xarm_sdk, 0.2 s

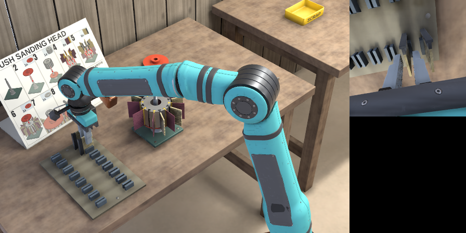R 677 355 867, 0 0 -100, 100 8 0, 19. Camera -521 830 2025, 62 -43 -65, -59 -81 -3
arm.set_servo_cartesian([676.8, 355.1, 866.8, -179.9, 0.0, 94.8])
arm.set_gripper_position(143)

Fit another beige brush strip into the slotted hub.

arm.set_servo_cartesian([676.8, 355.3, 862.3, -179.8, 0.1, 94.8])
arm.set_gripper_position(0)
